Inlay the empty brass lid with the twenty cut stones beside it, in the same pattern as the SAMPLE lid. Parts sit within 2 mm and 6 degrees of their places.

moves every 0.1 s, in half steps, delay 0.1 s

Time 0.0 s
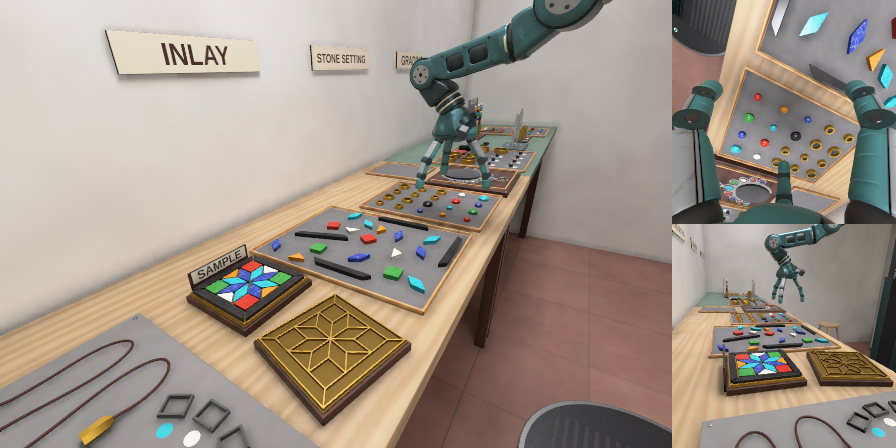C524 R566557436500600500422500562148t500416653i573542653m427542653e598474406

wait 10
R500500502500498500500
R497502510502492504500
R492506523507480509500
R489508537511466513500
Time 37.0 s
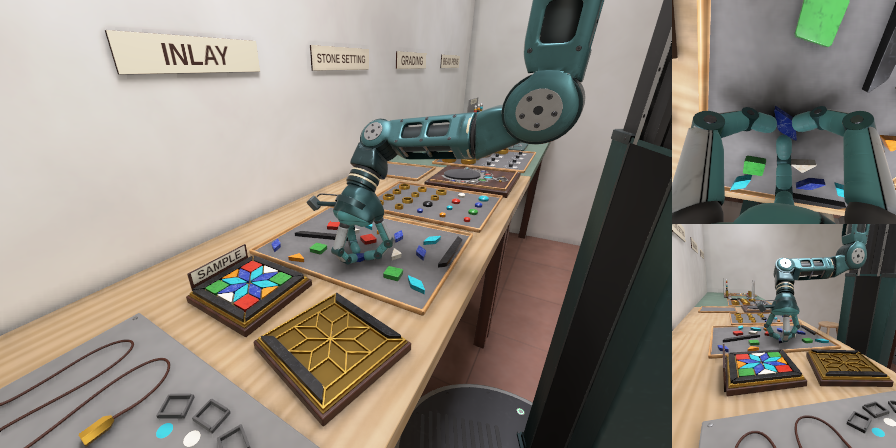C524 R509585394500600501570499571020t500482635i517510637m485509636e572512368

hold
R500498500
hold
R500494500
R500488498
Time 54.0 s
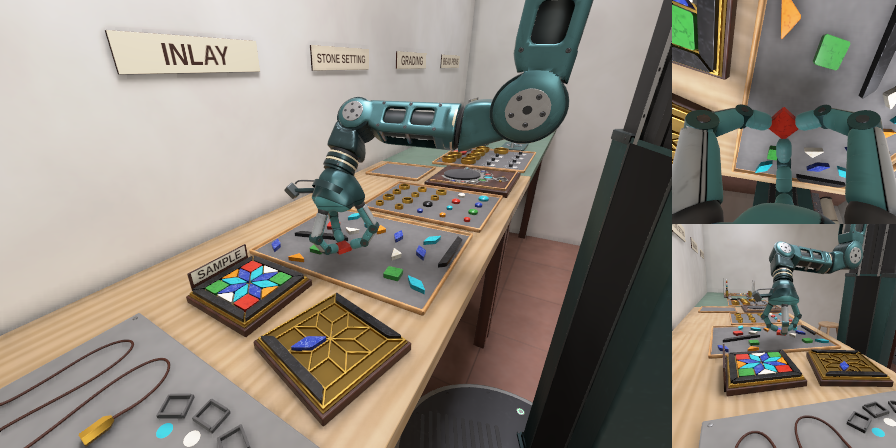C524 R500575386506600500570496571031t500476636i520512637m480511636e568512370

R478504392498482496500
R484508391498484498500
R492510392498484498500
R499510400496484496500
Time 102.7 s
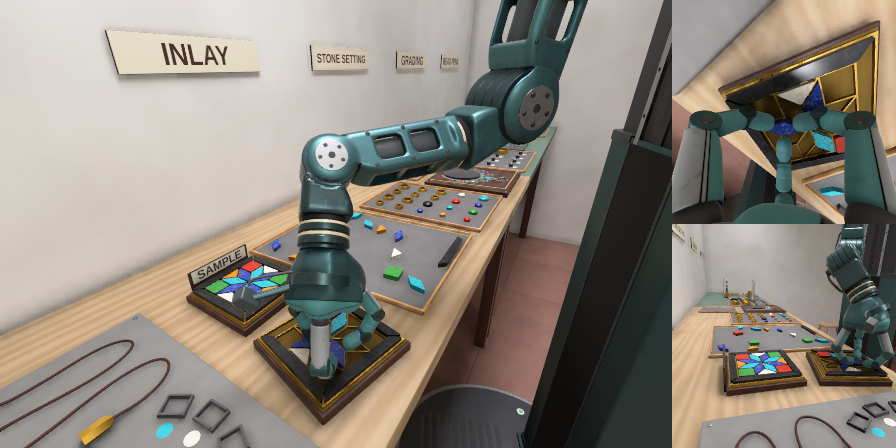C524 R496581328504600500517499599028t500478637i518511636m481511636e559511364

hold
hold
R500498500
R500488500
R500476502
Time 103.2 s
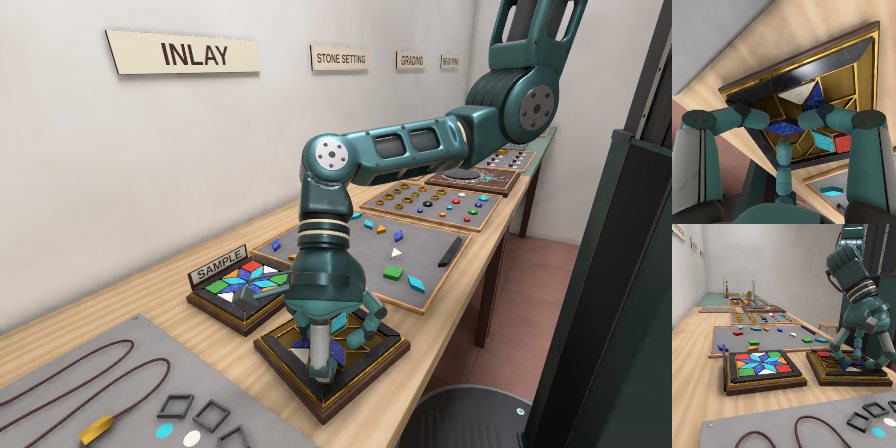C524 R496581328504600500517499599037t500473637i523513636m477513636e559511364

R499460506500502500500
R495448514500508500500
R485448534500518500500
R477458556502530500500
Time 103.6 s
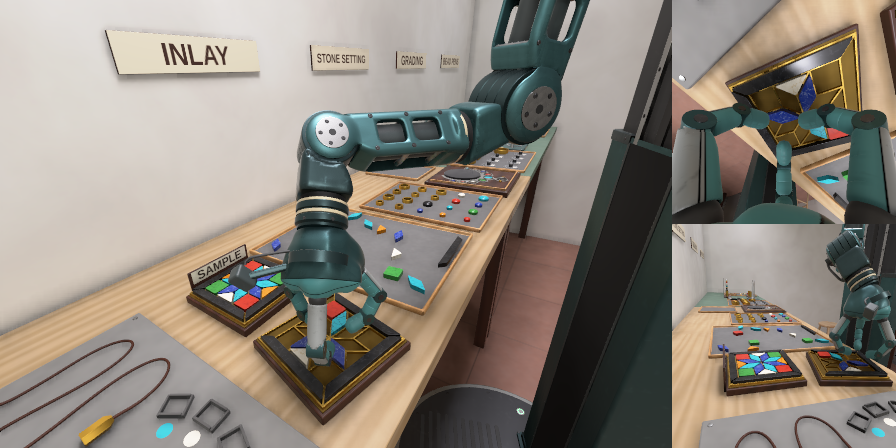C524 R496574329503600500519499598037t500473637i523513636m477513636e560511365

R466476586502544500500
R458490606502556502500
R453498621502564502500
R450500627502566502500
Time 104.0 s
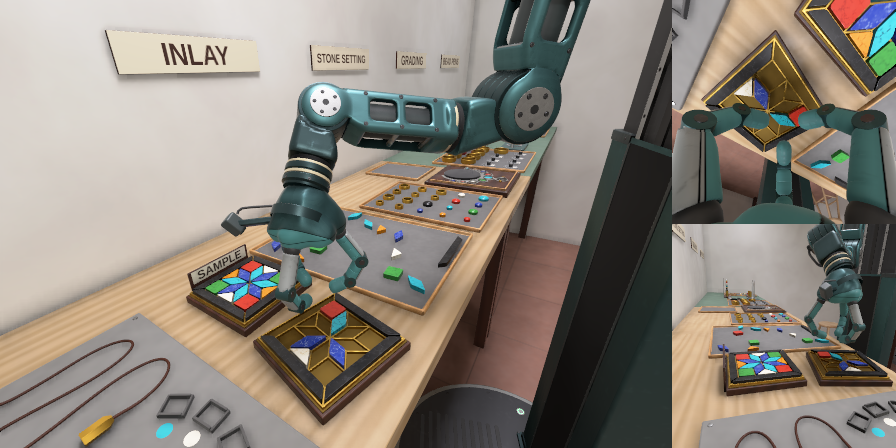C524 R489568345503600500547499588037t500473637i523513636m477513636e561511367

R448500631504566502500
R446500634504564502500
R446500632502562504500
R446502632502560504500
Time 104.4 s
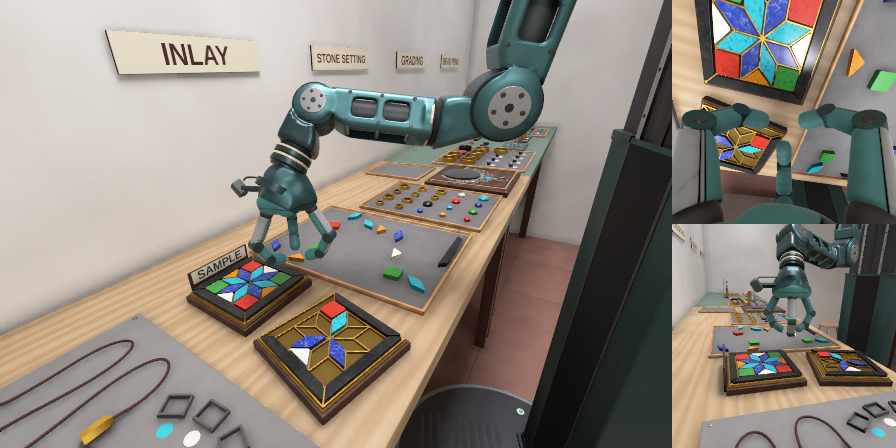C524 R479568371502600499582498558037t500473637i523513636m477513636e557510371

R448502629502556502500
R449502625502550502500
R456516609502544502500
R464534590502534502500
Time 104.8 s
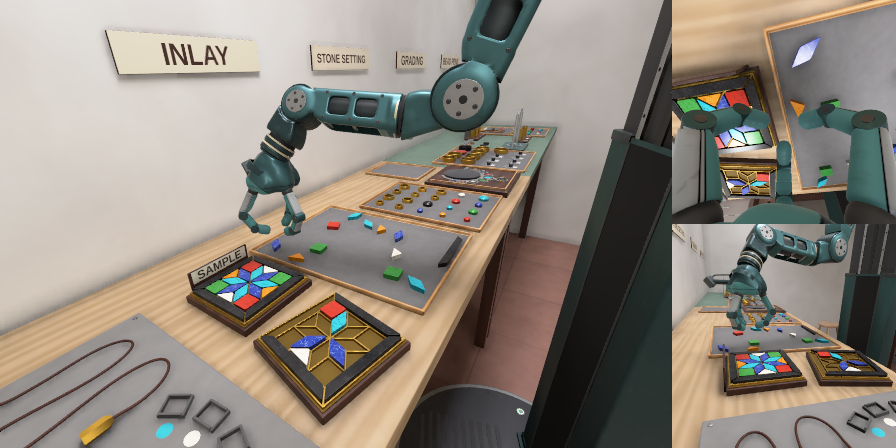C524 R468568398501600499598499521037t500473637i523513636m477513636e546507378

R476548561502524502500
R483554538502514502500
R492548517
R496534504
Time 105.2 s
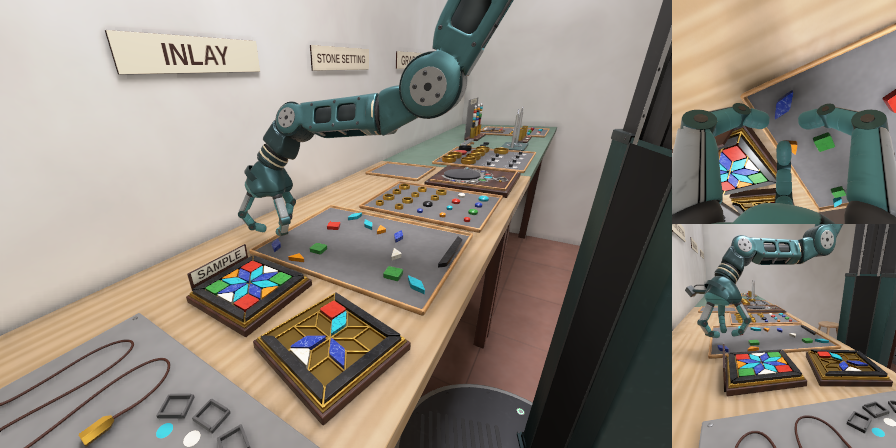C524 R462577412500600499600500502037t500473637i523513636m477513636e538503385

R500518500502500500500
hold
hold
hold
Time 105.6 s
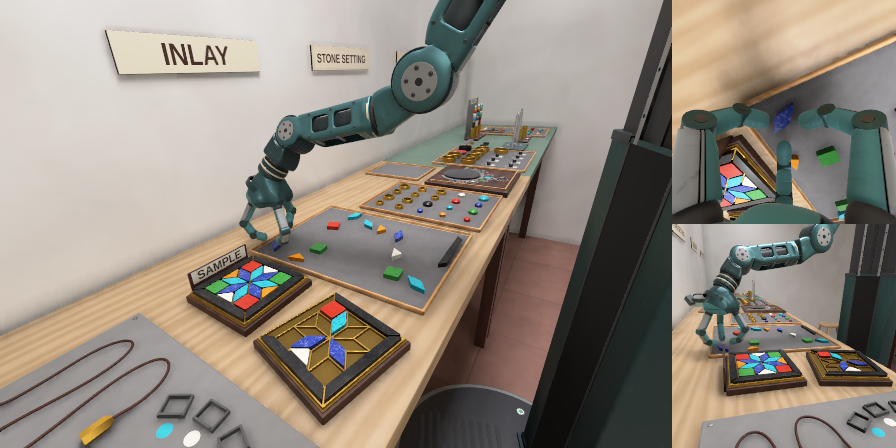C524 R462581413500600500600500502037t500473637i523513636m477513636e536502386

hold
R500512498t500506500i496498500m504498500
R500522498
R500520498i496498500m504498500
R500510500t500503500i496498500m504498500
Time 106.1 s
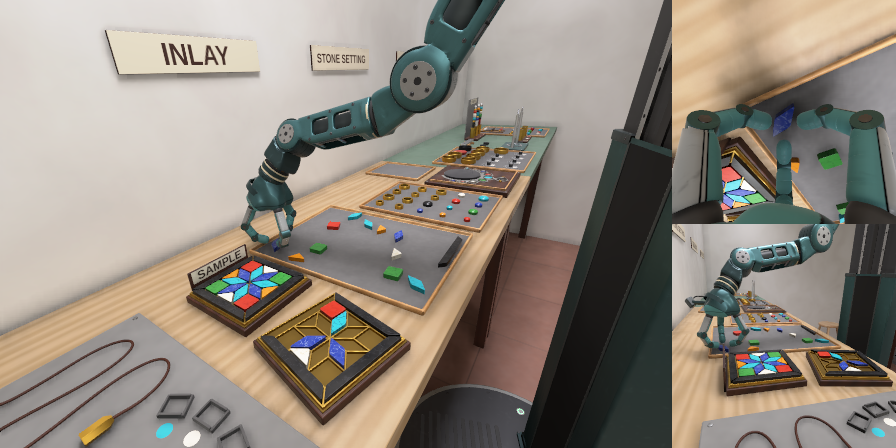C524 R462584413500600500600500502031t500477637i521512636m479512636e535501386

R502506500t500503500i496498500m504498500
Rt500503500i496498500m504498500
R500500500t500504500i496498500m504498500
Rt500501500i498499500m504498500
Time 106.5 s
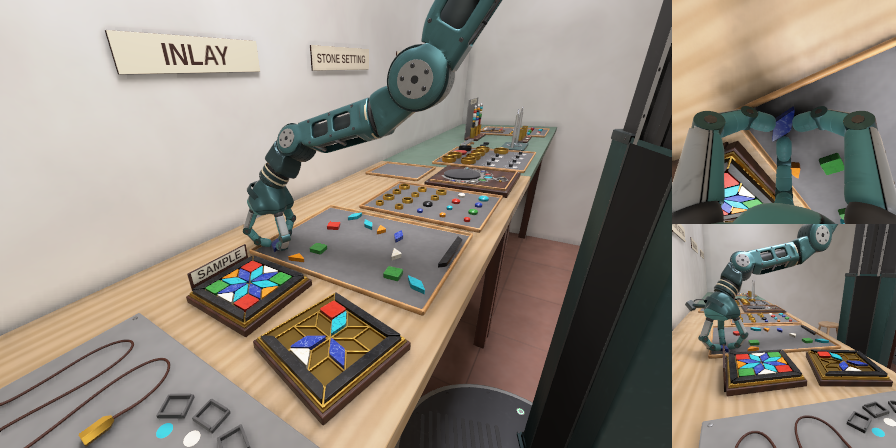C524 R462585413500600500600500502022t500481637i517510636m483510636e534501387

Rt500500499i498499499m502499499
Rt500503497i495497496m505497496
Rt500506496i492495494m507496494
Rt500506496m507496494
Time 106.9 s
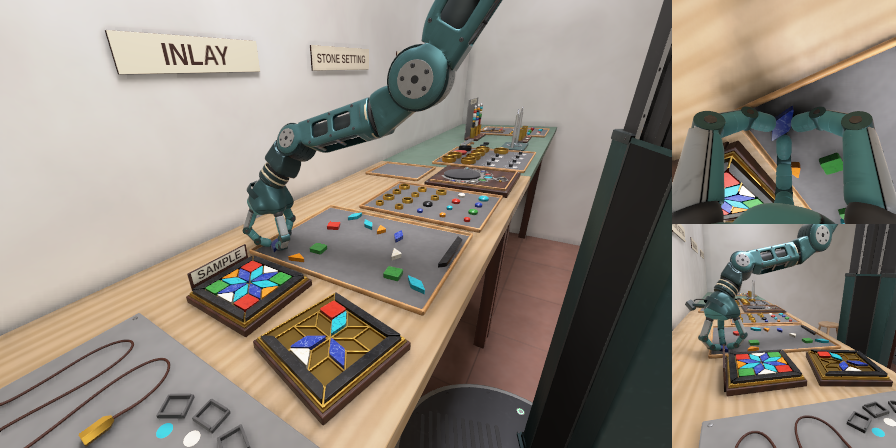C524 R462585413500600500600500502021t500481637i516509637m485509637e534501387

Rm507496495
Rm506496496
Ri494496496
R500498500m505497497
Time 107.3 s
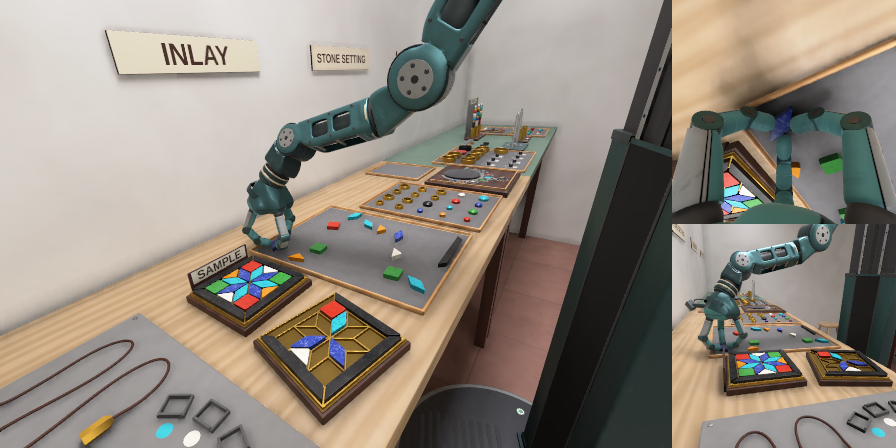C524 R462585413500600500600500502019t500480637i514508636m486508635e534501387

R500494500
R500488500
R502482500
R502474498500496500500t500508495i496496497m504497498
